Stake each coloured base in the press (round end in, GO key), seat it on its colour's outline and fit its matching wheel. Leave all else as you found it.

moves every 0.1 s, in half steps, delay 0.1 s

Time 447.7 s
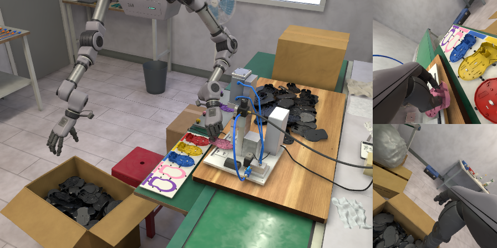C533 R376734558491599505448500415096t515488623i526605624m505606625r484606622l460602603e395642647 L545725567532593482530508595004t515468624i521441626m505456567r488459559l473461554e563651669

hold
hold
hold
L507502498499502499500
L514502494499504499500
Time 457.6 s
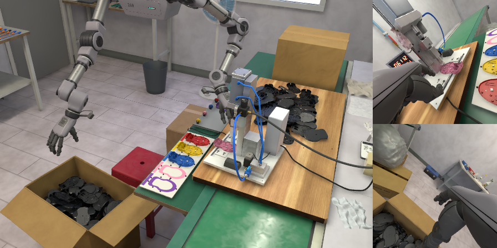C533 R376734559491599505448500415096t515488623i526605624m505606625r484606622l460602603e395642647 L560720595510597477460525588033t526474627i526393624m505459570r489462562l473464556e577632685

Lt489539496m500498505r500498504l500499503
Lm500498503
hold
Lt499497501i500499500
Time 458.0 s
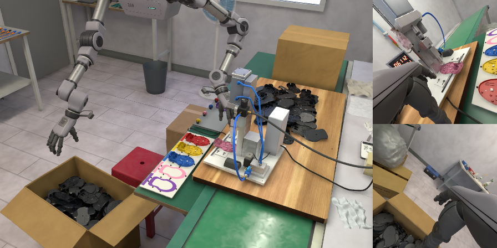C533 R376734559491599505448500415096t515488623i526605624m505606625r484606622l460602603e395642647 L560720595510597477460525588069t515512623i525399626m505457574r489460566l473463559e577632685

L497500497500502500500t500492501i500503500
L495500493501506499500t500489501i499506500
L490498481504512493500t500489500i499509499
L484496470507520490500t500490500i499510500
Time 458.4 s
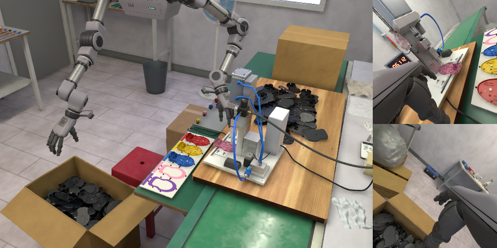C533 R376734559491599505448500415096t515488623i526605624m505606625r484606622l460602603e395642647 L559720593512597478465525590055t515501624i525406626m505457574r489460566l473463559e577632684

L478494459506526487500t500490500i499510500
L476494455508530485500t500489500i499510500
L475494456508530485500t500488500i499510500
L475494456509532484500t500489500i499510500
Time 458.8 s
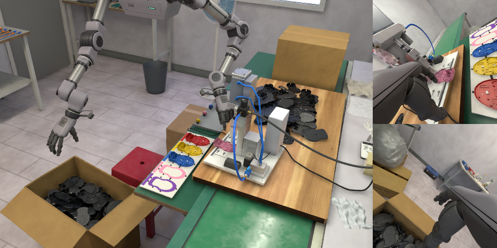C533 R376734559491599505448500415096t515488623i526605624m505606625r484606622l460602603e395642647 L554719584517597481487522597036t515488624i524418626m505457574r489460566l473463559e576635678

L475494456509532484500t500490500i499510500
L476494455508530485500t500492500i500506500
L475494453508530485500t500499500i500506500
L475496456509530484500t500499500
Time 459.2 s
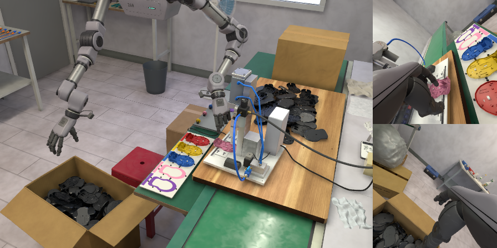C533 R376734559491599505448500415096t515488623i526605624m505606625r484606622l460602603e395642647 L549718574524595482511516598021t515478625i523428626m505457574r489460566l473463559e574640672

L477496460509528487500t500498499i500505499
L480496466508526488500t501488498i499513497m500500498r500500498l500500499
L487496475505518491500t500498500i500500499m500499500r500500501l500500501
L494498489501508496500i500497501m500500501r500500501
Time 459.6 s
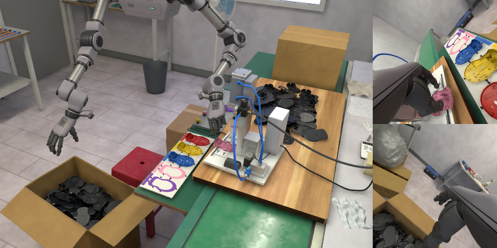C533 R376734558491599505448500415096t515488623i526605624m505606625r484606622l460602603e395642647 L545717567529594483530508595010t516472623i522438624m505456573r489460565l473463559e571644667

Lm500500501r500500501l500500501
hold
hold
hold
L515526489501500499500t500496500i500505500
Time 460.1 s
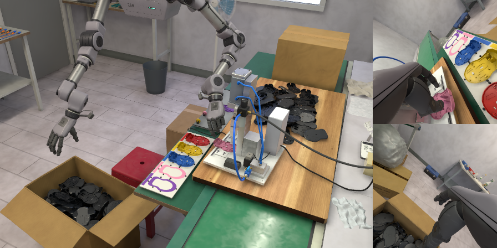C533 R376734558491599505448500415096t515488623i526605624m505606625r484606622l460602603e395642647 L545717567529594482531509595018t515476624i522431626m505456574r489460566l473463560e571644667

L530550481t500494500i500506500
L523550483i500507500
L512536492t500495500i500507500
L504520498t500496500i500507500
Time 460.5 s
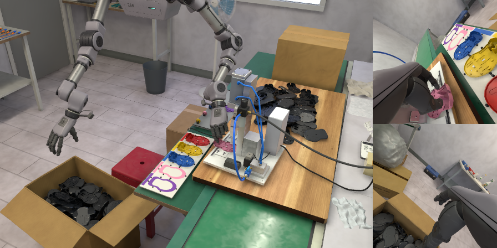C533 R376734558491599505448500415096t515488623i526605624m505606625r484606622l460602603e395642647 L550725564530594483531508595009t515471624i522437626m505456574r489460566l473463560e566649665

Lt500496500i500507499
Lt500501500i499507499
Lt500498499i500504499
Lt500494498i499507497m500500499r500500499l500500499
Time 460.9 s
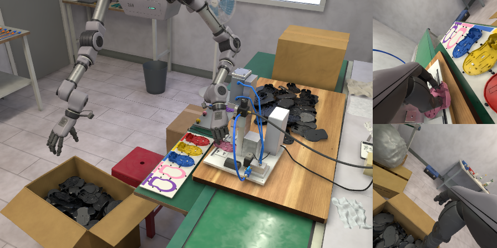C533 R376734558491599505448500415096t515488623i526605624m505606625r484606622l460602603e395642647 L550727563530594483531508595006t515470625i521442626m505456574r489460566l473463560e565649665

Lt501488497i499510496m500500497r500500497l500500497
L497500503t501486496i499512495
L493498505499498499500i499511496m500500497r500500497
L478494513497496497500t502490497i499510496m500500497r500500497l500500498
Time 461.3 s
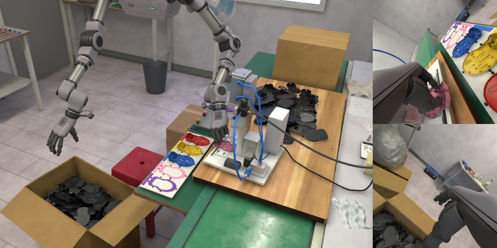C533 R376734558491599505448500415096t515488623i526605624m505606625r484606622l460602603e395642647 L550727564530594483530508595004t514468624i521443626m505456572r489460563l473463557e565650666

L462490522494494497500t503494499i500506498m500500497l500500498
L444488530t503495499m500500497r500500497l500500498
L431488529499498499500m500500497r500499498l500499498
L424494504499498499500
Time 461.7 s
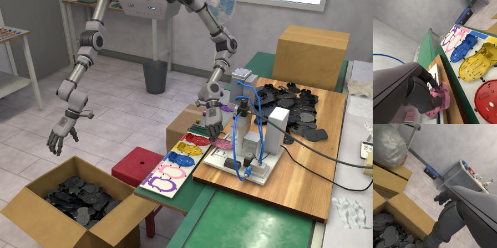C533 R376734559491599505448500415096t515488623i526605624m505606625r484606622l460602603e395642647 L540725569532593481528510596005t515469624i521443626m505456568r489460560l473463555e558654673

L419498476500498500500
L418502448500496500500
L420504433500496500500
L417506425500496500500
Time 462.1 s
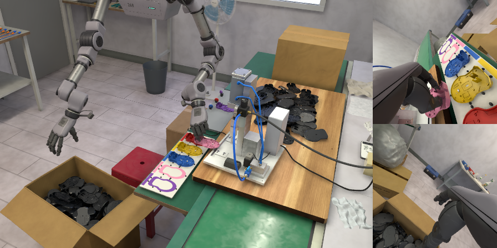C533 R376734559491599505448500415096t515488623i526605624m505606625r484606622l460602603e395642647 L523724562533593481525511596005t515469624i521443626m505456567r488459559l473462554e538665668

L417506425500496500500
L420506428t501492498i499507498l500499499
L420506428500496500500t501491498i499508497m500499499r500499499
L421506429t502490498i499510497m500499498r500499498l500499498
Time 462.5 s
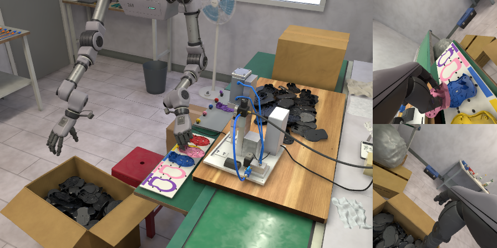C533 R376734558491599505448500415096t515488623i526605624m505606625r484606622l460602603e395642647 L506726546533593482523510597005t515469624i521443626m505456567r488459559l473461553e517669652

L423508430499496501500t502489497i499511496m500499497
L438516444t503488497i499512496r500499498l500499498
L457524461500498500500m500500498
L478532480
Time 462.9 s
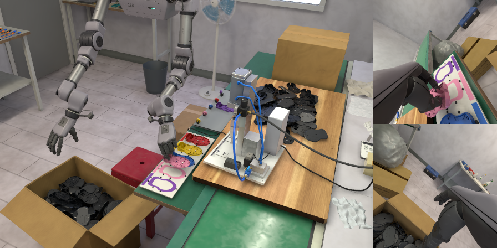C533 R376734558491599505448499415096t515488623i526605624m505606625r484606622l460602603e395642647 L491729533534593483520510597004t514468624i521443626m505455564r488457557l472460551e503667638

L493532493i499512495r500500499
L500524500t502490497i499510496
L501514501t502494498i499507497
Lt502495499i499505498m500500502r500501501l500501501
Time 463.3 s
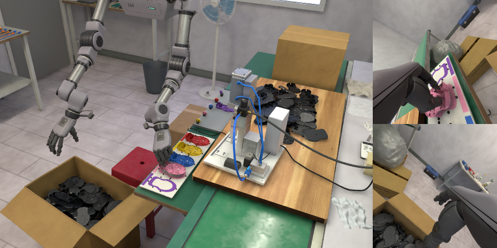C533 R376734559491599505448500415096t515488623i526605624m505606625r484606622l460602603e395642647 L489734531534593483520510597004t514469624i521443626m505455563r488457556l472460551e502666636

Lm500500503r500501502l500501502
Lt502494499r500501503
Lm500501502l500500502
hold
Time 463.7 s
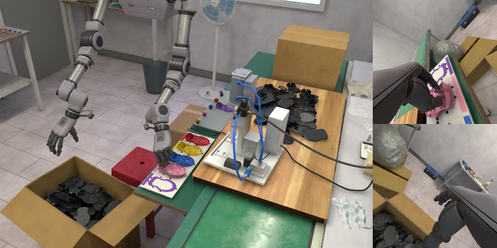C533 R376734559491599505448500415096t515488623i526605624m505606625r484606622l460602603e395642647 L489735531534593483520510597005t515469625i521443626m505455566r488458558l472461553e502666636

L500502500
L500506500499502501500
L499510499
L500514500500502500500
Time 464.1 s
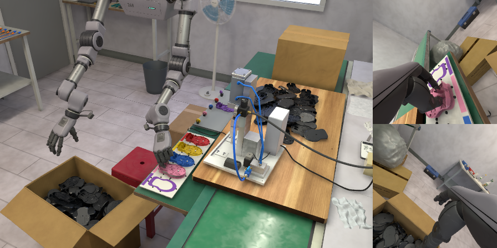C533 R376734559491599505448500415096t515488623i526605624m505606625r484606622l460602603e395642647 L489736531533593482521511597005t515469625i521442626m505456566r488458559l472461554e502666636

L500514500
L501512499
hold
L500502500
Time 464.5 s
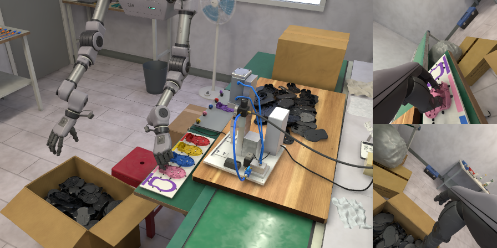C533 R376734558491599505448500415096t515488623i526605624m505606625r484606622l460602603e395642647 L489738531533593482521511597005t515469624i521442626m505456566r488458559l472461554e502666634

hold
Lr500500501
Lt501496499i499505499
Lt501499500i500502500r500501500
Lt500501500i500500499r500500499
Li500499499
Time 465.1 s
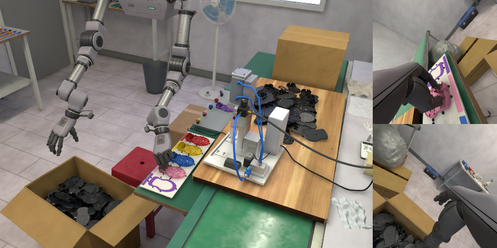C533 R376734558491599505448500415096t515488623i526605624m505606625r484606622l460602603e395642647 L489738531533593482521511597005t514469625i521442626m505456566r488459559l472461554e502666634

Lt500501500
Lt500502500i500499500
Lt500504500i500497500
Lt501508500i501492500m500500502r500501502l500501502
Lt501512500i501490500m500500505r500501505l500501504
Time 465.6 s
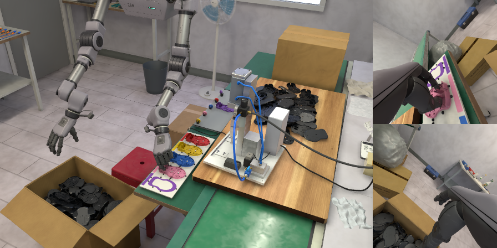C533 R376734558491599505448500415096t515488623i526605624m505606625r484606622l460602603e395642647 L489738531533593482521511597008t514471624i522439626m505456566r488458558l472461554e502666634

Lt502511500m500500506r500501505
Lt502509500m500500505r500501505l500501503
Lt502507500i500499500m500500503l500501502
Lm500500502r500500502l500501502
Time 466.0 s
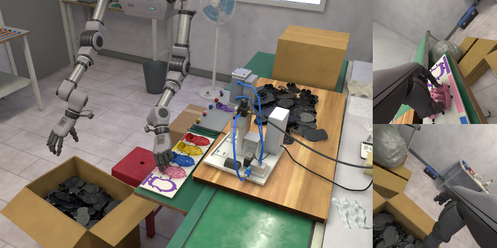C533 R376734558491599505448500415096t515488623i526605624m505606625r484606622l460602603e395642647 L489738531533593482521511597022t515480624i523430626m505456573r489460564l473462558e502666634

L500496503t501503501
L500486503
L503464505t500497501
L506446511t500494500
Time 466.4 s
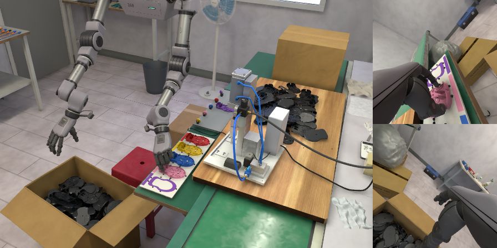C533 R376734559491599505448500415096t515488623i526605624m505606625r484606622l460602603e395642647 L489736532533593483521511597026t516484625i523430626m505457574r489460566l473463559e502667637

L519454536500502500500t499493500
L533470562
L546488584
L550496594500502500500
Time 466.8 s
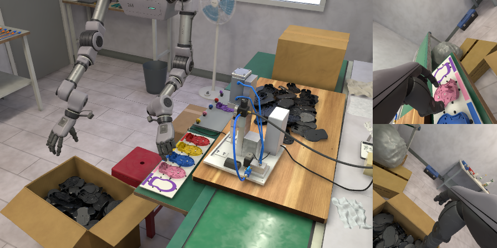C533 R376734558491599505448500415096t515488623i526605624m505606625r484606622l460602603e395642647 L494727541533593482522511597019t515477625i523430626m505456574r489460566l473463559e510670651

L553500596501502501500
L553502599503502500500
L552502598503502500500
L552502598
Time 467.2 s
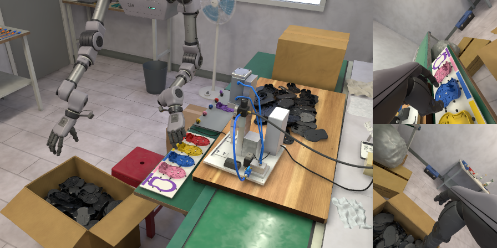C533 R376734558491599505448500415096t515488623i526605624m505606625r484606622l460602603e395642647 L505727562532593483524510597018t515477625i523430626m505456574r489460566l473463559e523668671

L552502598501502501500
L550502596
L552500595501502501500
L552502595
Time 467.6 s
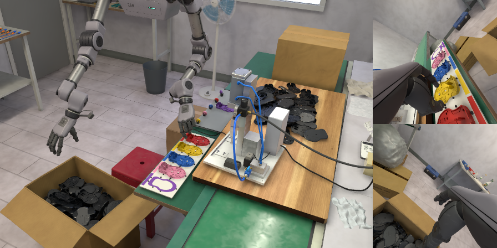C533 R376734559491599505448500415096t515488623i526605624m505606625r484606622l460602603e395642647 L516727583531594483525509596018t515477625i523430626m505456574r489460566l473463559e536660690

L552502598503502500500
L550502596
L549502589501502501500
L542502578
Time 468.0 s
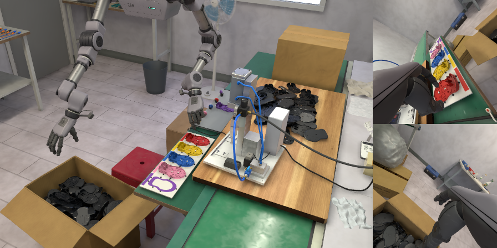C533 R376734559491599505448500415096t515488623i526605624m505606625r484606622l460602603e395642647 L527727604531594484526508596018t515477625i523430626m505456574r489460566l473463559e549647703

L530502554500502500500
L516502530
hold
L501500501
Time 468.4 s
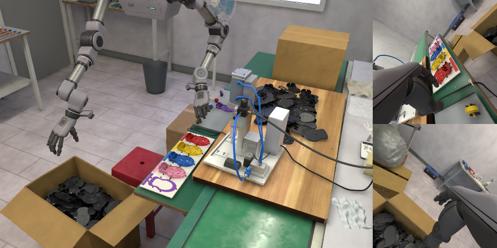C533 R376734559491599505448500415096t515488623i526605624m505606625r484606622l460602603e395642647 L532728614530594483527509596018t515477625i523430626m505456574r489460566l473463559e554641707

hold
hold
B499500500
B493500500
B482500500
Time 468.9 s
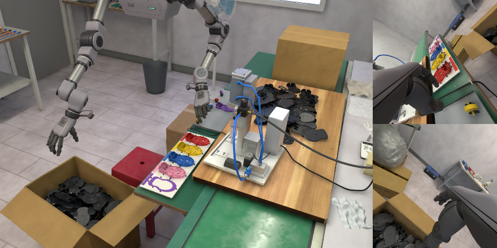C533 R376734559491599505448500415096t515488623i526605624m505606625r484606622l460602603e395642648 L533728614530594483527509596018t515477625i523430626m505456574r489460566l473463559e555641708

B469500499
B456500499
B448500499
B441500499
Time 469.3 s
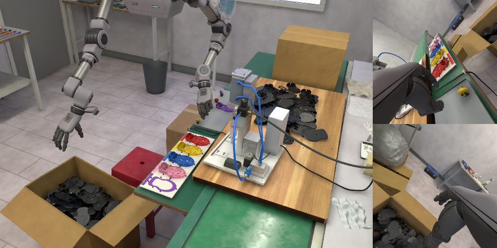C533 R382734572491599505448500415096t515488623i526605624m505606625r484606622l460602603e402642663 L539728627530594483527508596018t515477625i523430626m505456574r489460566l473463559e562641723

B436500499
B435500499
B439500499
B444500499
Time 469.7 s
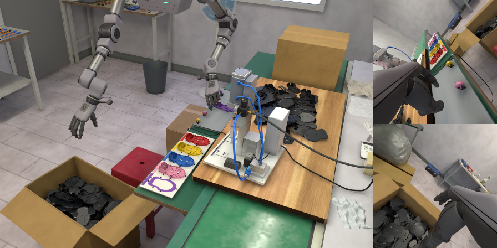C533 R394735598491599506448500415096t515488623i526605624m505606625r484606622l460602603e414642688 L551728652530594483528508596018t515477625i523430626m505456574r489460566l473463559e574641747

B449500499
B459500499
B471500500
L495498493500500500500 B484500500
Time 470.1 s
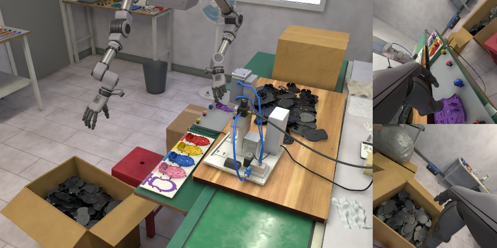C533 R403735616491599506447500415096t515488623i526605624m505606625r484606622l460602603e422642705 L560728670530594483528508596018t515477625i523430626m505456574r489460566l473463559e583641763

hold
hold
L498500496
hold
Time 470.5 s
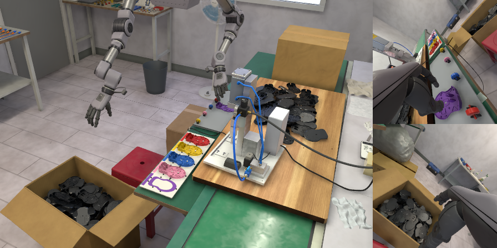C533 R403734617491599505447499415096t515488623i526605624m505606625r484606622l460602603e423642705 L560727671530594483528508596018t515477625i523430626m505456574r489460566l473463559e583641764

hold
hold
hold
L503526503t500497500i500503500
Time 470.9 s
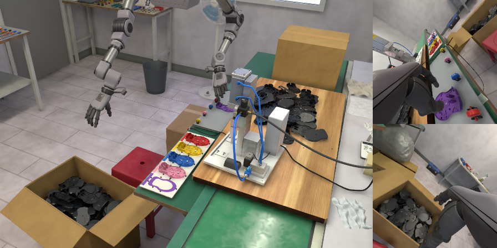C533 R403734617491599505447500415096t515488623i526605624m505606625r484606622l460602603e423642706 L560727671530594483528508596018t515477625i523430626m505456574r489460566l473463559e583641764

L507552504500498500500t500495500i499505500
L506554503t500495500
L501540501t500495500i499505500
L501522501501500501500t500495500i499505500
